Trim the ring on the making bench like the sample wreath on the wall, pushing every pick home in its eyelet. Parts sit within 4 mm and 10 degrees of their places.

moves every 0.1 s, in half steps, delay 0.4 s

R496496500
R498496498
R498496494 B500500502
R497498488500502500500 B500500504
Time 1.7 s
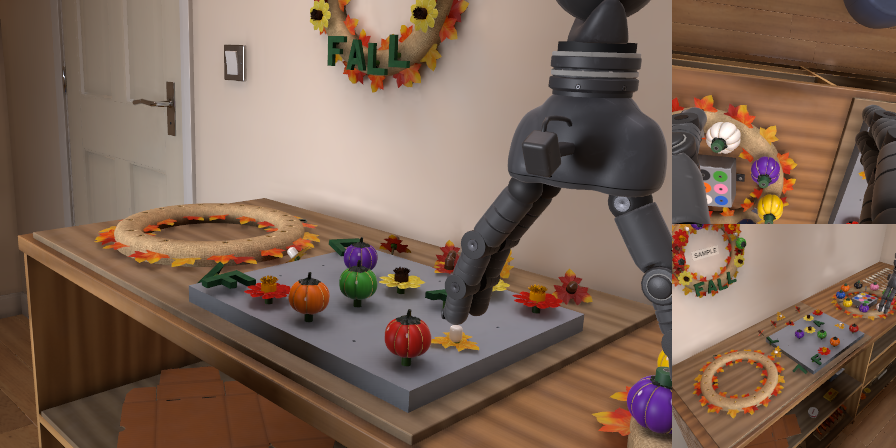C514 R544551380499600500428499569152t500408677i515590678m485590678e516444278

R497498484 B500500506
R497496482500502500500 B500500507
R495496482500504500500 B500500507
R495496482 B500500506
R495498484 B500500505
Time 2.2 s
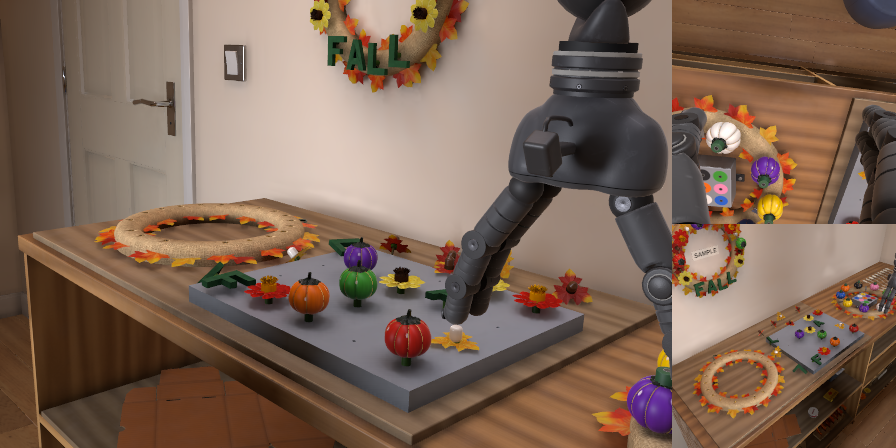C514 R545551379499600500428499569152t500408677i515590678m485590678e516445278

R495498488500502498500 B500500504
hold
hold
R496496502t500501500i500499500m500499500
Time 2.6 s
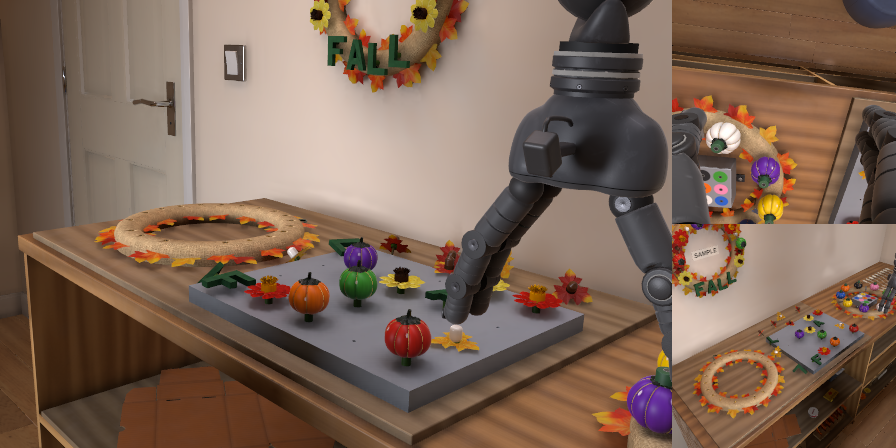C514 R545550379499600500428499569152t500408677i515590678m485590678e516449277

R497490512500504502500t500509500i500491500m500491500
R495484524502508502500t500512500i500488500m500488500
R494482532502510504500t500511499i500489499m500489499
R492484538502510504500t500508499i500490499m500490499e515486525
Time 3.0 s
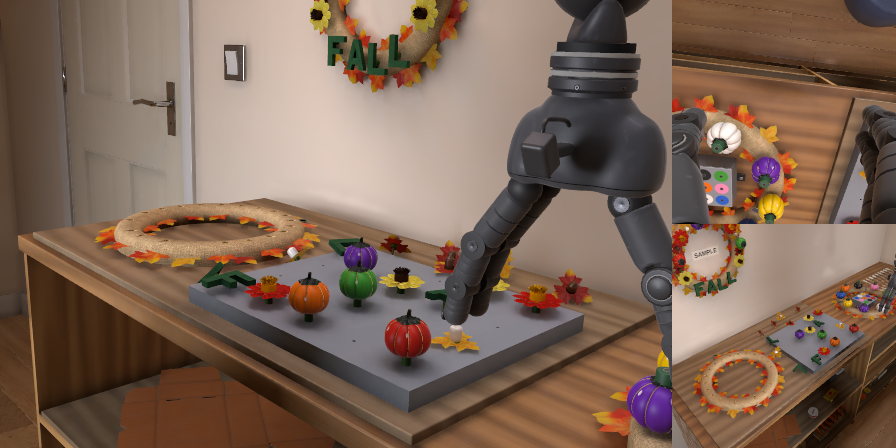C514 R544551379500600500428499569152t500408677i515590678m485590678e516450277

R493484552502514506500t500507500i500489500m500489500
R491490561502520508500t500506500i500488500m500488500
R489492569504524510500t500506500i500488500m500488500
R489494571504524510500t500507500i500488500m500488500
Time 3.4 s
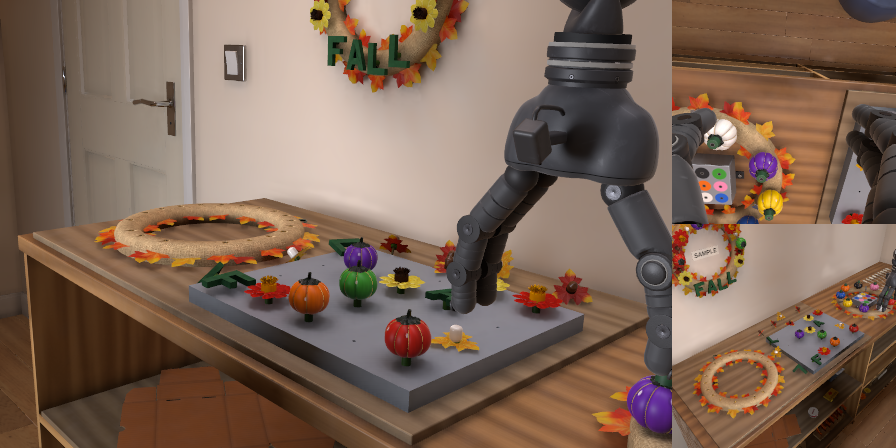C514 R544549384498600501432498573136t500420677i515578678m485578678e518447280

R490496575505526512500t500508500i500488500m500488500
R488498577503528512500t500508500i500488500m500488500e525476561
R490502577503530514500t500509500i500488500m500488500e523478561
R490504577503530514500t500509500i500488500m500488500e521486559
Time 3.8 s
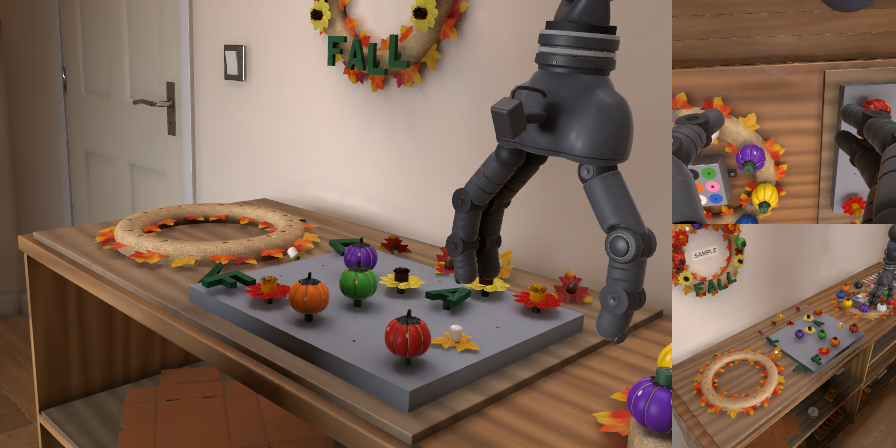C514 R542547396492600503443493582114t500428677i515565678m485565678e523441291

R490508577503530514500t500510500i500488500m500488500e521498557
R490510575503530514500t500510500i500488500m500488500e521514551
R489516571503528514500t500510500i500488500m500488500e520528549
R489522569501526514500t500511500i500488500m500488500
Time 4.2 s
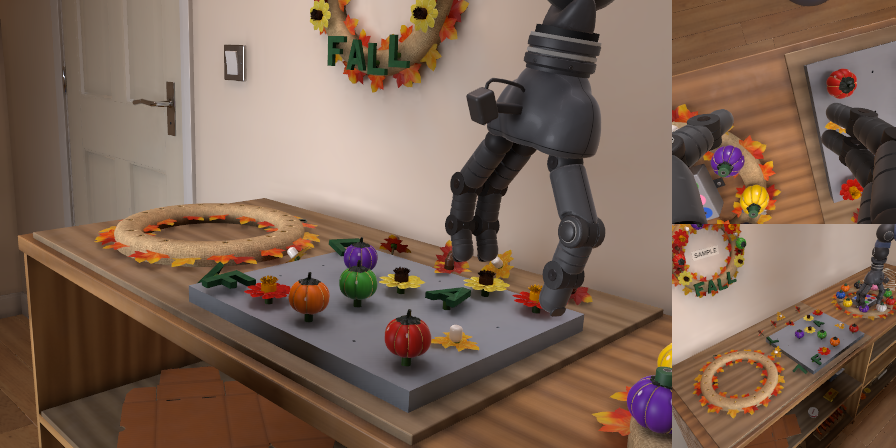C514 R540547413485599507461488591090t500437677i515550678m485550678e529435305

R491524563501524512500t500512500i500488500m500488500
R491524559500522510500t500512500i500488500m500488500
R492526546500518508500t500512500i500495500m500495500
R492528538500514508500t500512500i500495500m500495500
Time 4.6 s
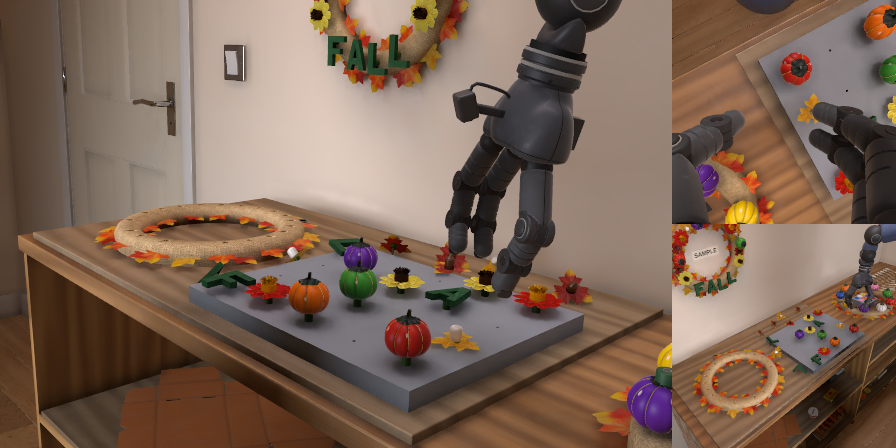C514 R538550429476596511484485597064t500449677i515536678m485536678e533436317

R495528526500512506500t500513500i500497500m500497500
R497526518500508504500t500505500i500499500m500499500
R498522510500506504500t500506498i500493498m500493498e504512510
R496520506500506502500t500504500i500499500m500499500e502510510
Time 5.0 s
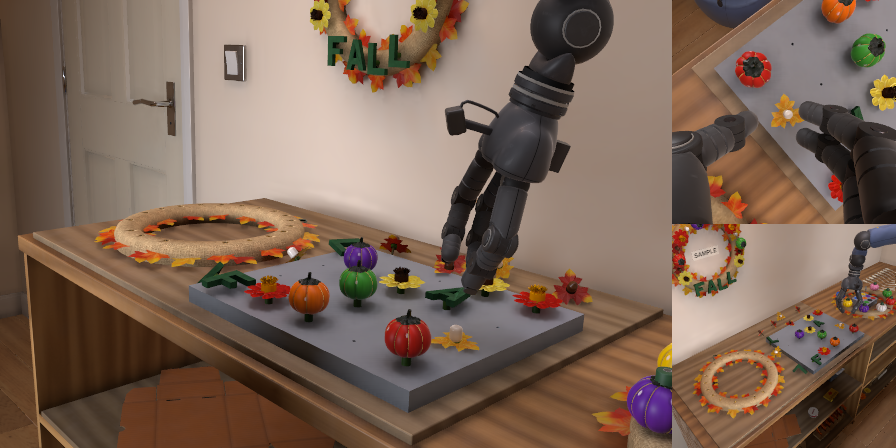C514 R537556442470594514500485599037t500464677i515523678m485523678e537439328

R496510502t500507498i500496499m500496499e502508502
Rt500513496i500492497m500492497e500504502
R498496500502500500500t500501500i500499500m500499500
Rt500497502i500503501m500503501
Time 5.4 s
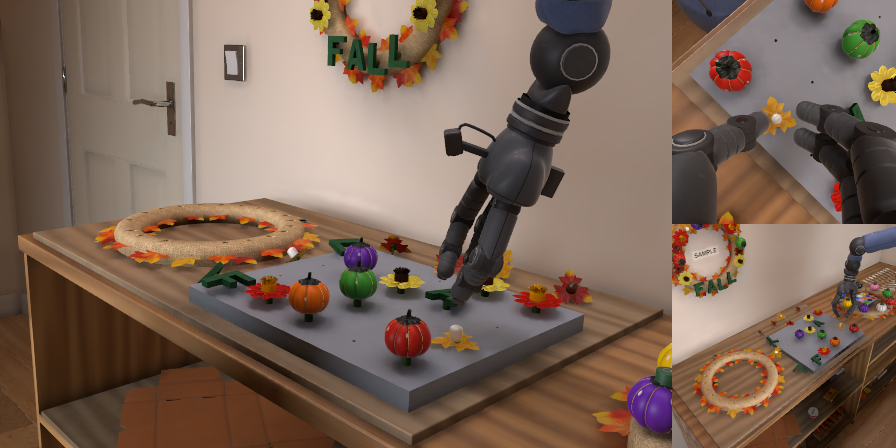C514 R536563446467593516508486599024t500474676i515521678m485521678e538442333

R496496500i500506502m500506502
R492500498
R488506497
R488518495502498500500
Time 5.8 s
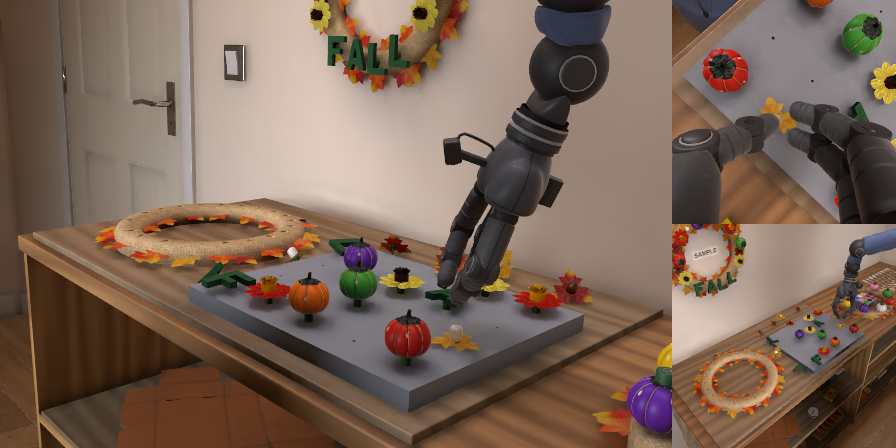C514 R536565447467593517510486599007t500484674i515514676m485514676e538443333

R492528496
R496532498
R496532500
R496526500
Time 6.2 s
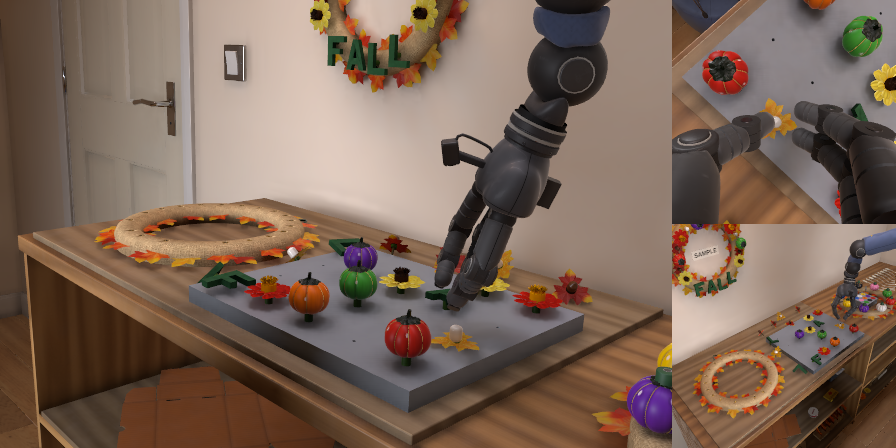C514 R535565447467593517509486599018t500479677i515519678m485519678e538443333

R498516498
R498506498
hold
hold
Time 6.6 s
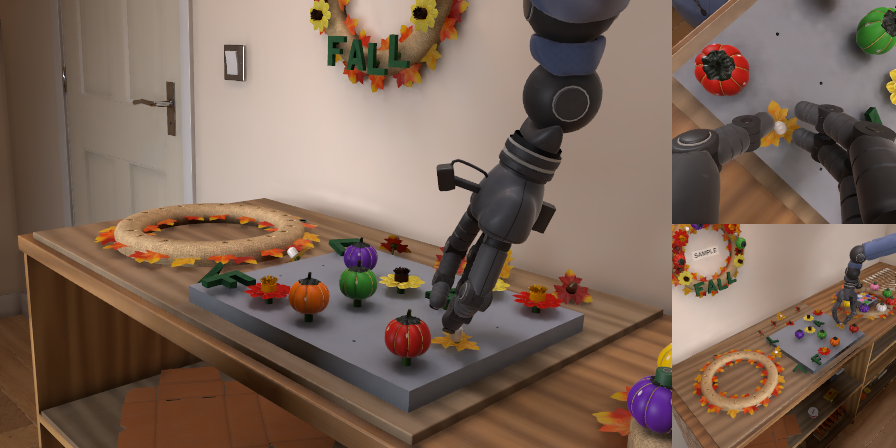C514 R534572446466593517509485598018t500479677i515520678m485520678e538447333

hold
hold
R496496500
R494494502
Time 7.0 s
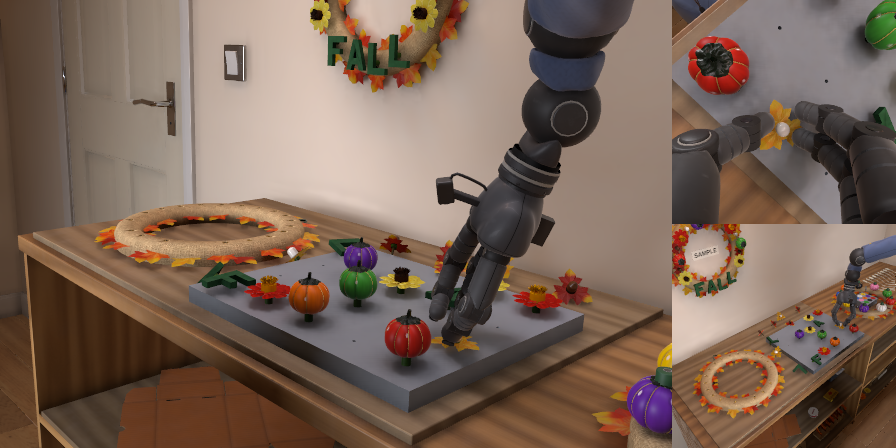C514 R535575446466593517509485598018t500479677i515520678m485520678e539448333

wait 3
Rt500505500i500496500m500496500
hold
Rt500505500i500496500m500496500
Rt500504500i500496500m500496500
Rt500502499i500499500m500499500
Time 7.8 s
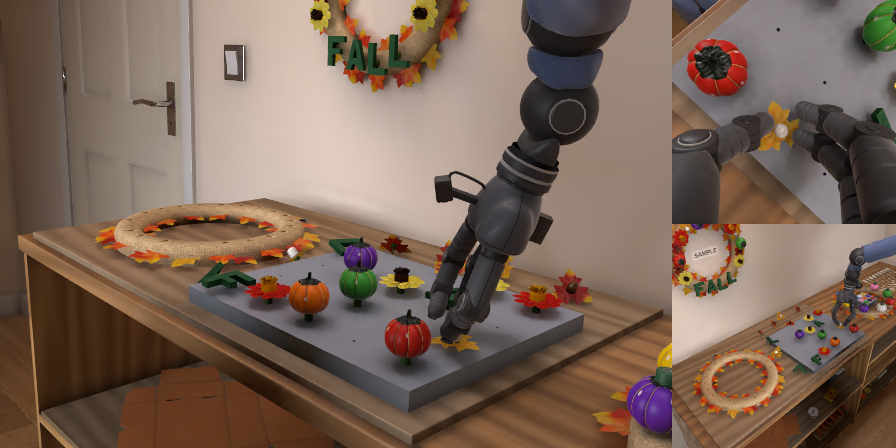C514 R534575446466593517509485598018t500479677i515520678m485520678e539448334

Rt500501500i500499500m500499500
Rt500502500
Rt500503499i500499499m500498499
hold
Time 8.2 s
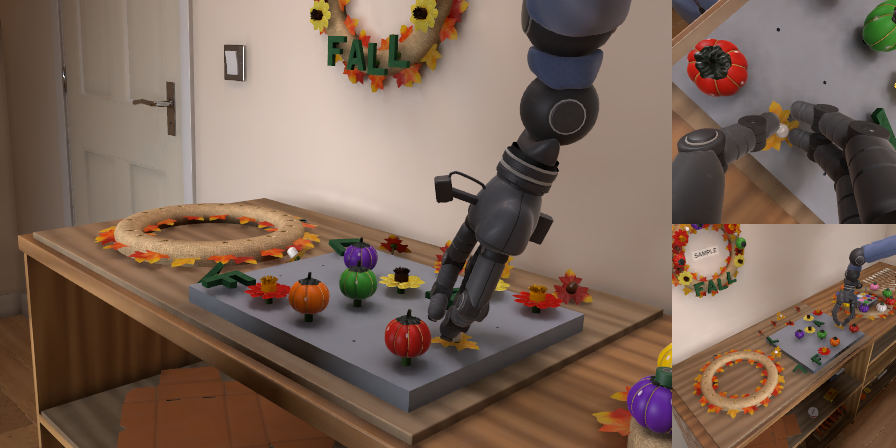C514 R534575446466593517509485598008t500485677i515515678m485515678e539448334

Ri500498500m500497499
R496492500
R496482500e500494500
R498472498e500484496
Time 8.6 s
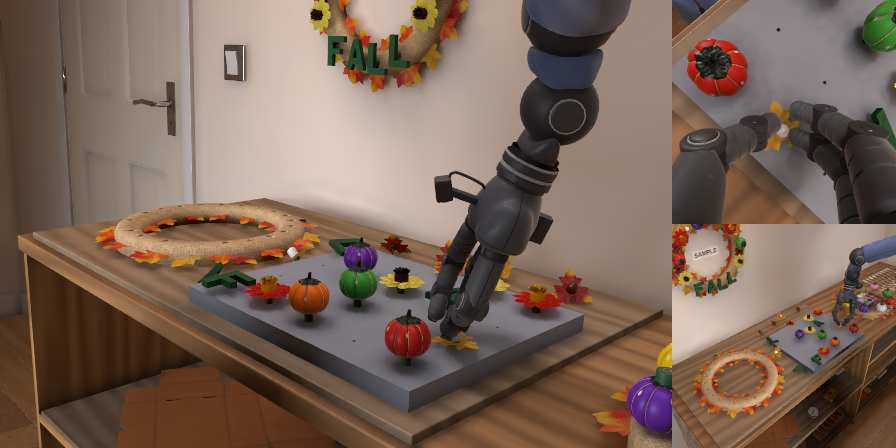C514 R534575446466593517509485598006t500486676i515514677m485515678e539448334

R496462498
R494456502
R492448510
R487442531
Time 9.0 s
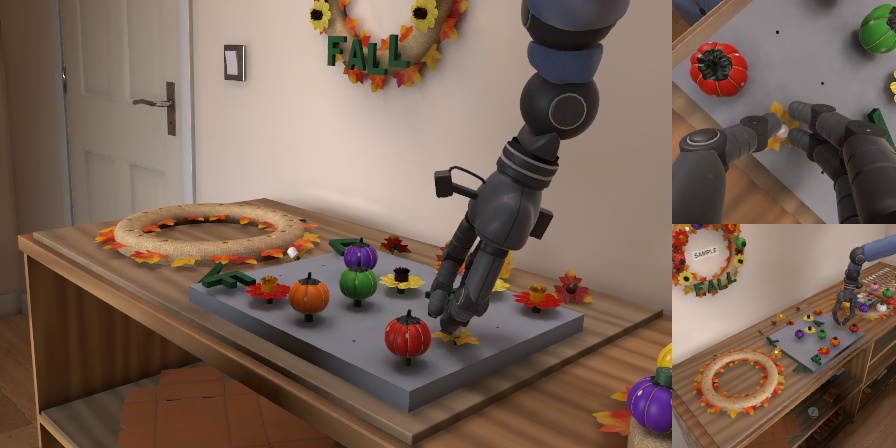C514 R534572446466593518509485598005t500487676i515513678m485515678e538447333

R475438559
R464438588e506472572
R455444610e506472592
R452458619e505480602
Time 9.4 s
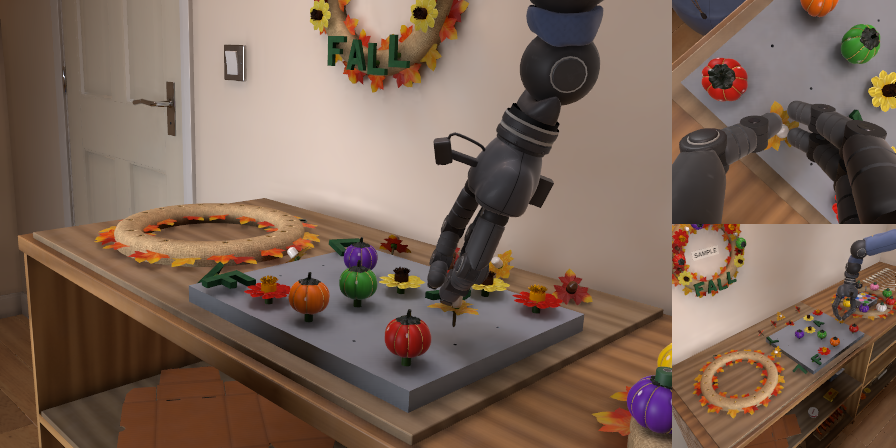C514 R533563448467593518509484598004t500487676i515513678m485515678e538443332

R450468625e501486612
R450476627t500502499m500497499e496490618
R450480627i500499499e492496619
R448484625t500503499e488502617
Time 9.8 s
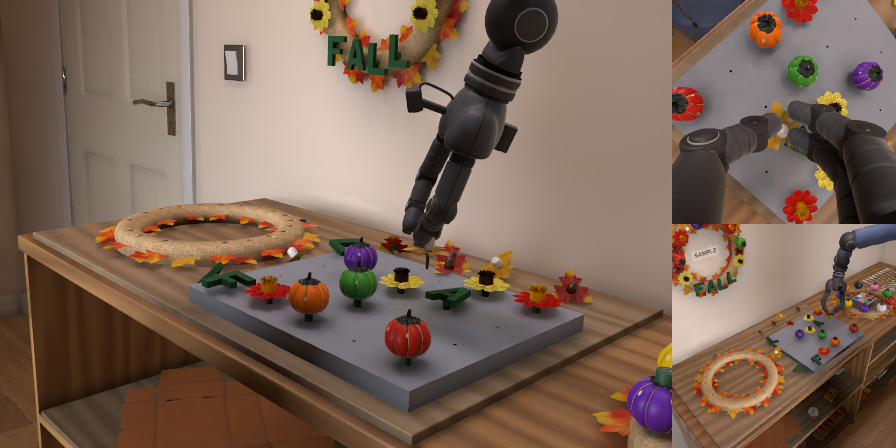C514 R526551467466593517509485598004t500487676i515513678m485515678e539438345

R448490625502502500500m500496499e482504617
R448494625e476506619
R450498625
R448502627
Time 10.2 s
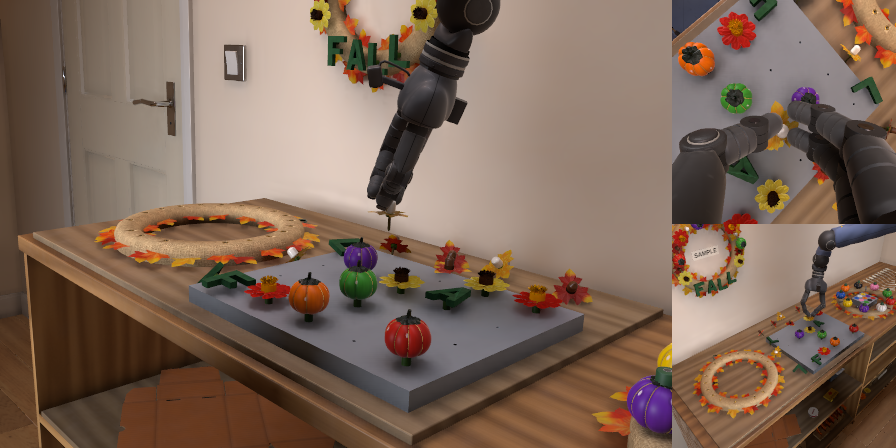C514 R516547494466593516508486599004t500487676i515512677m485514678e538434371

R448510627e458518622
R450514625
R452520620
R455528608
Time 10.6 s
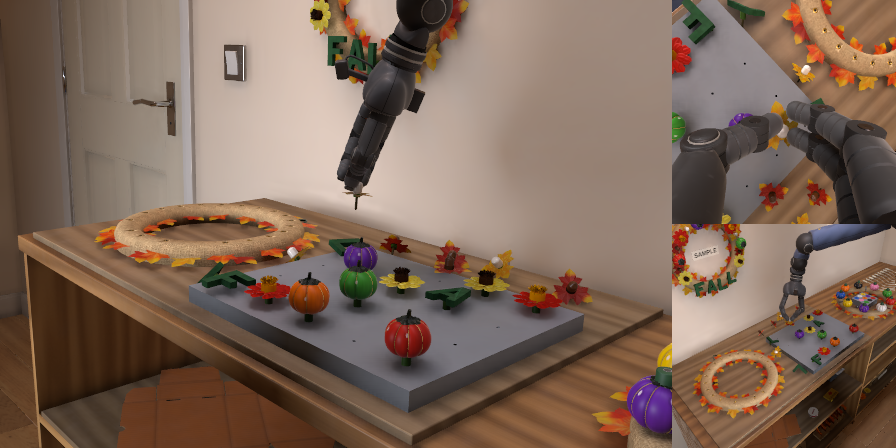C514 R505547522466592517509486599003t500487676i515511677m485514678e533434397

R464536590e448534593
R475540565
R484540541502502498500
R493532518
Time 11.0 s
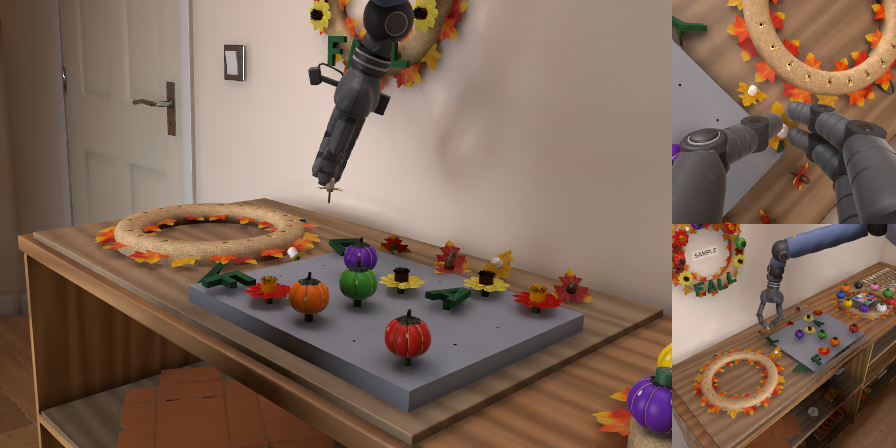C514 R495551548465592516509486599003t500487676i515511677m485514678e523439423

R498516504
hold
hold
R496496498500500498500
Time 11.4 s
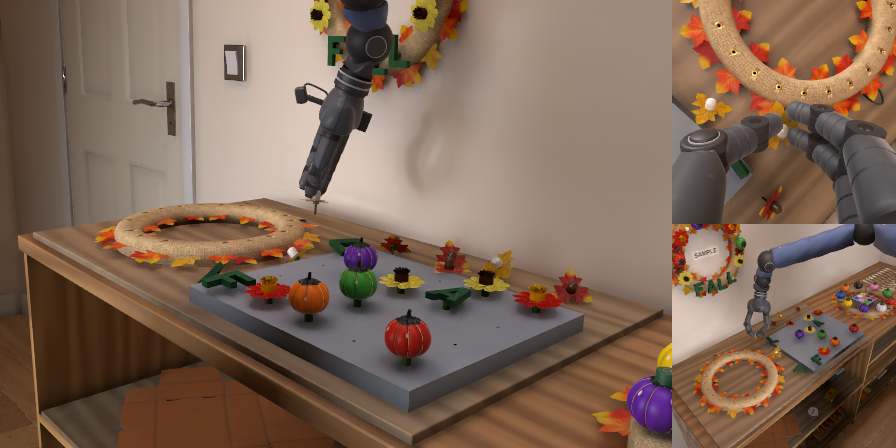C514 R490560561466592516509486599003t500488676i515511677m485514678e514445439

R492498500500498498500
R478502501502496498500
R464506502504494496500
R454506502506494494500m500496498
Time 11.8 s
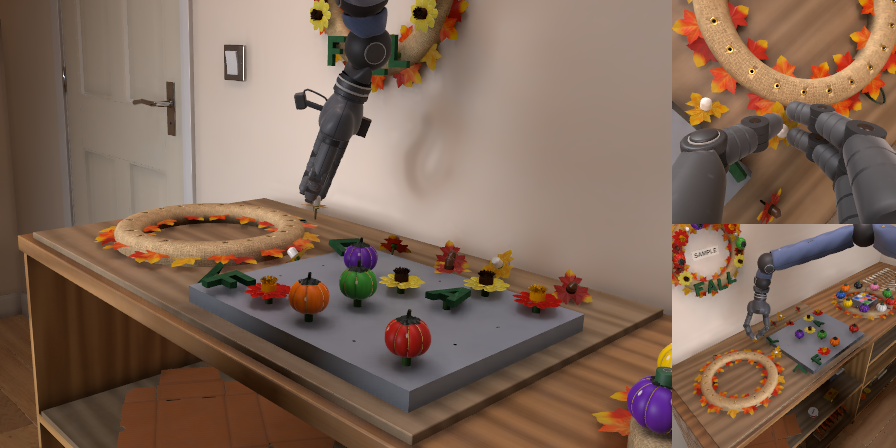C514 R490562561466592517510485598002t500488676i515511677m485514678e513447439

R448506503508492494500
R450508502508492496500
R462506500506494498500e492502508
R474504501502496498500e494498508
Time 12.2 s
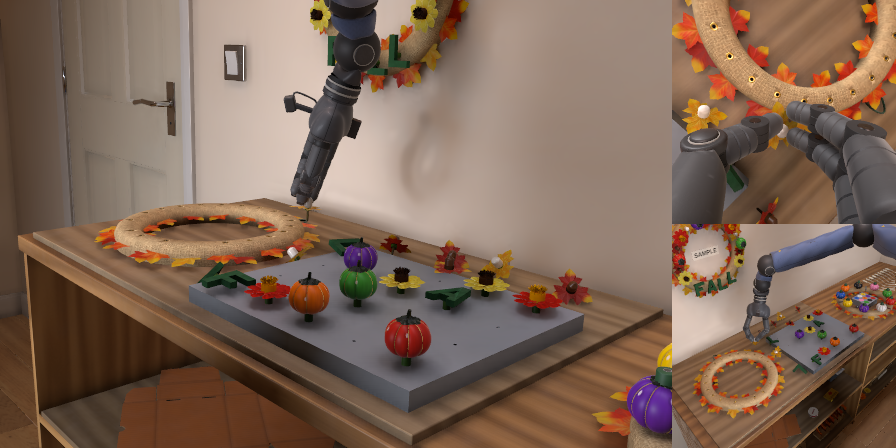C514 R485563561468593518506483598002t500488676i515511677m485514678e513447440

R482504501502496498500e494506508
R490508500e496512506
R496516498500500500500e500520504
R498516500
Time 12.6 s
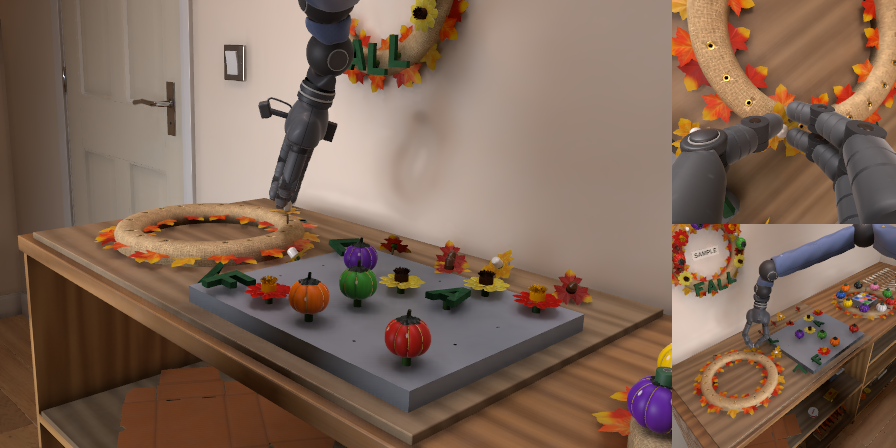C514 R476565562470593520501479598002t500488676i515511677m485513677e513447439

R498516500
hold
hold
hold
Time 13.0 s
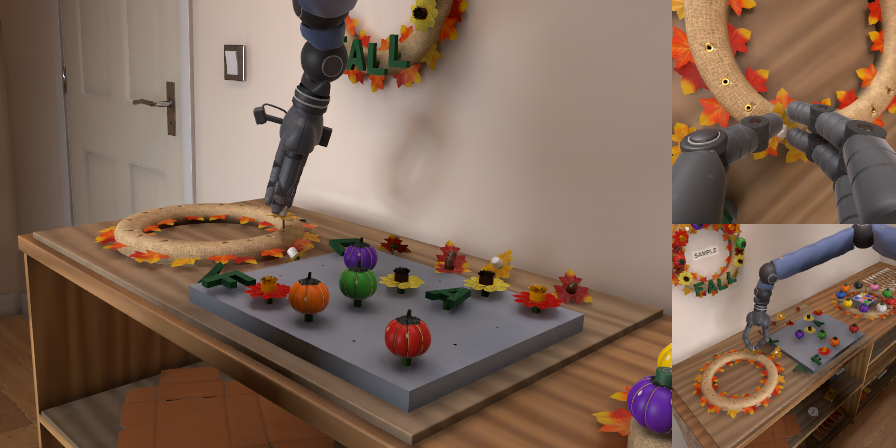C514 R475567562470593520500478598002t500488676i515511677m485513677e513448440

hold
R498508500
R498518500
R496522500
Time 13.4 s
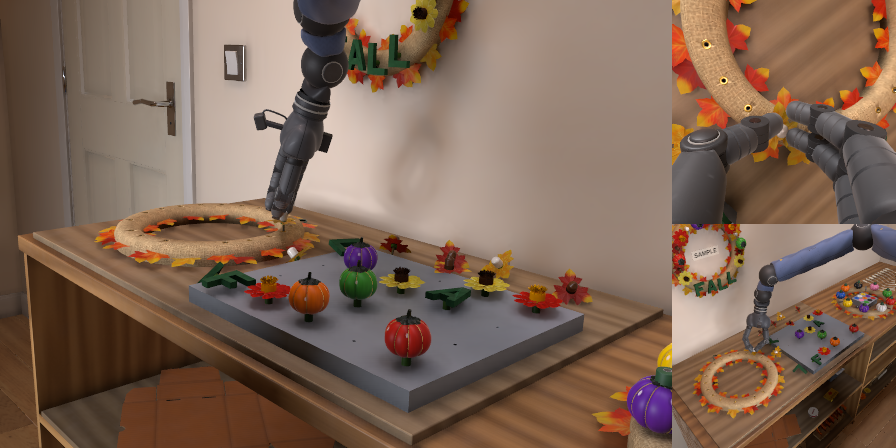C514 R475569562470593520500478598002t500488676i515511677m485513677e513450440

R496518500
R494516500m500497499
R496516500
R496512500t500501500
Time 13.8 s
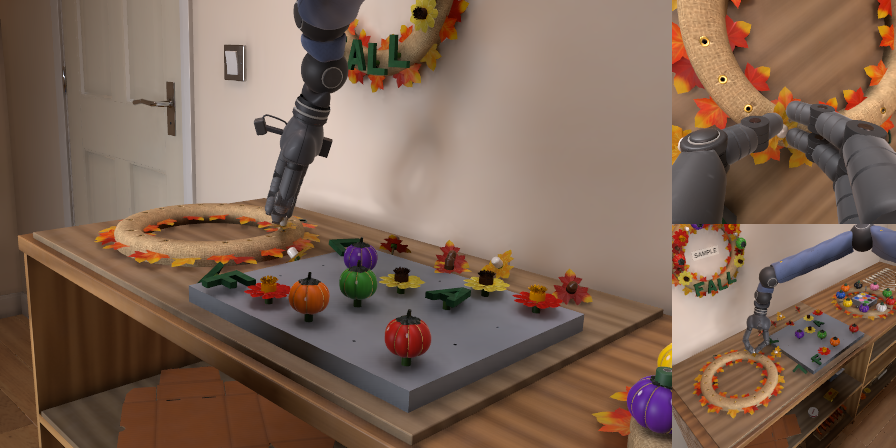C514 R475572562470593520500478598002t500488676i515511677m485513677e513451441

hold
hold
R498506500m500498500
R500500498t500501500m500500501
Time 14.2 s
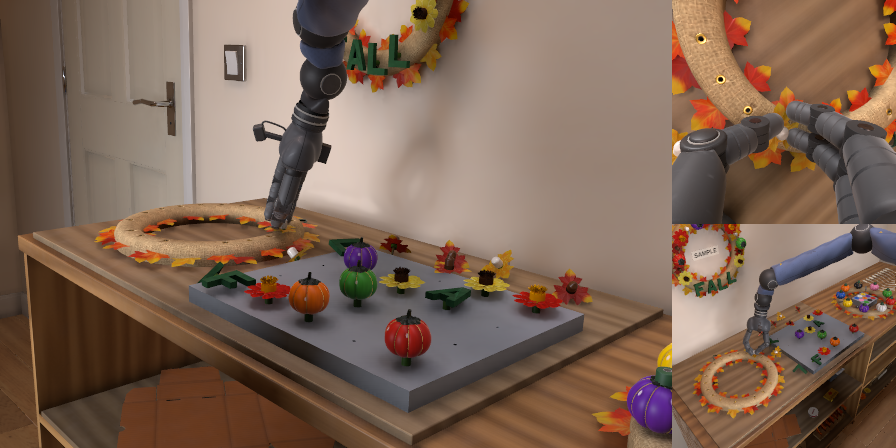C514 R475574562470593521500478598002t500488675i515511677m485514677e513453441

R500498498t500499500i500502500m500502500
Rt500498500i500503500m500503500
R498496500t500496500i500505500m500504500
R498494500t500496500
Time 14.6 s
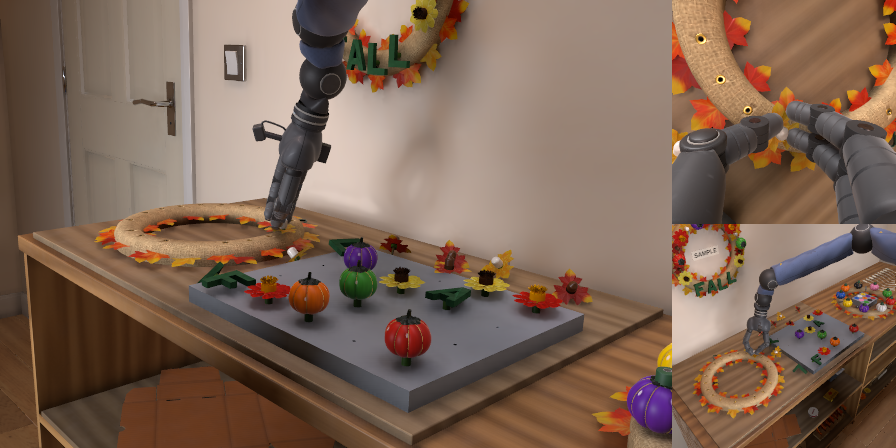C514 R475574562470593521500478598002t500488675i515511677m485514677e512453441

R498482498t500496500m500501500
R498468496498500498500e496476504
R500458490492498492500t500498500i500502500m500501500
R501456480481496485500t500498501i500502501
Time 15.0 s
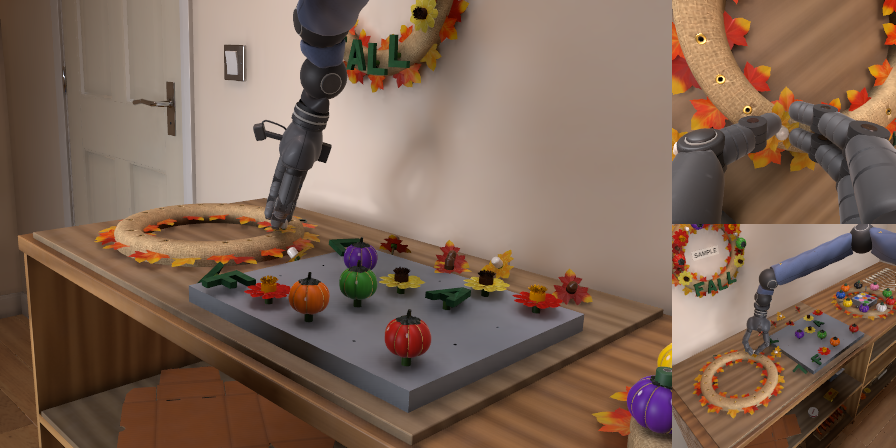C514 R475574562470593520500478598009t500485675i515515677m485517677e513453441

R510464457467492476500t500497501i500503501
R517476437454490466500m500501501
R521494433452490464500e397450595
R517510437454490468500e396476591
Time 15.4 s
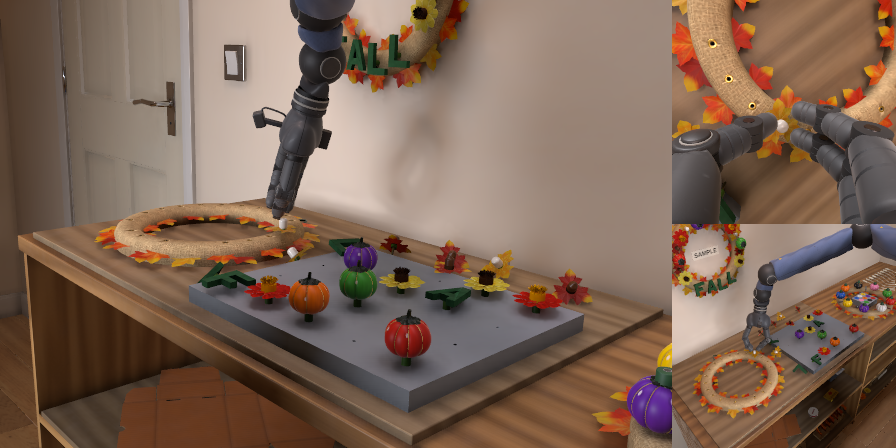C514 R475567560473595517498482598013t500482675i515517677m485518677e512448442

R514520453467492478500e416502576
R507520472477496485500e439516555
R501514486488498491500
hold
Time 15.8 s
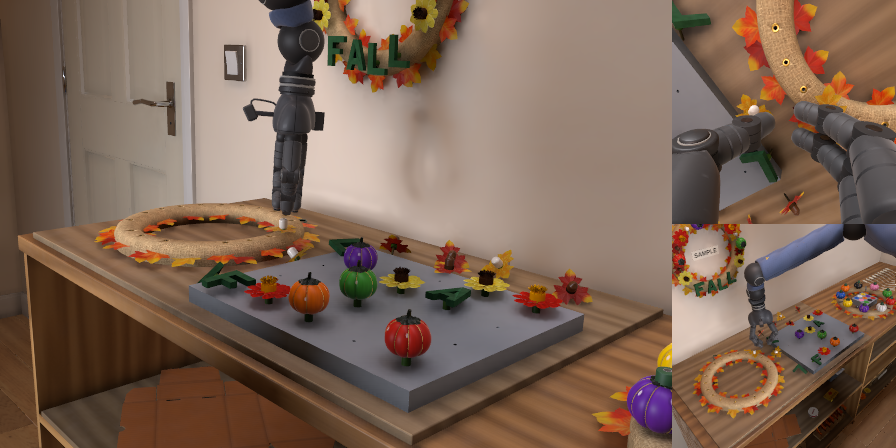C514 R480565547494599487490513599017t500479676i515519678m485519678e497435456

R498498498
hold
hold
hold
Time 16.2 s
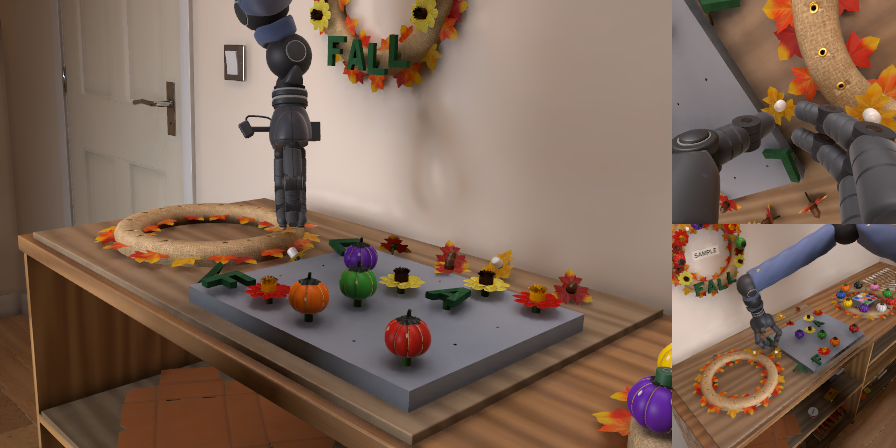C514 R482569542503596473489527596018t500479676i515519678m485519678e486435466

hold
R496500498
hold
R498498498
hold
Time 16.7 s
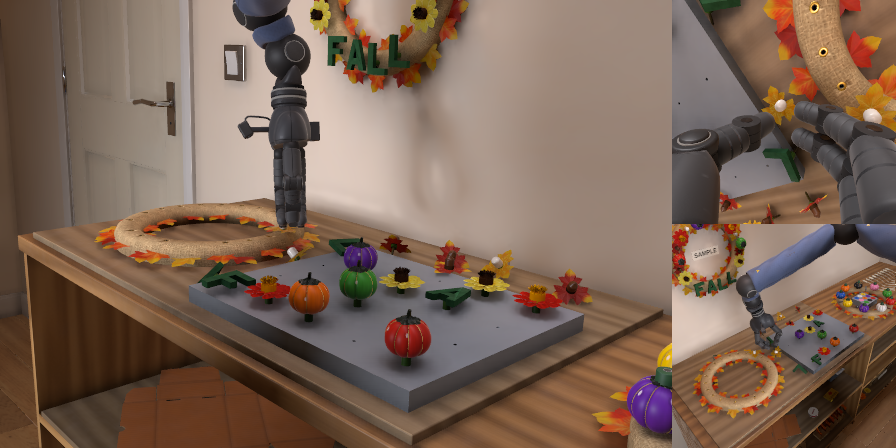C514 R482569542504596473489527596018t500479676i515519678m485519678e485435466

hold
R492500496498496504500
R486506493496492506500
R485518489496490506500
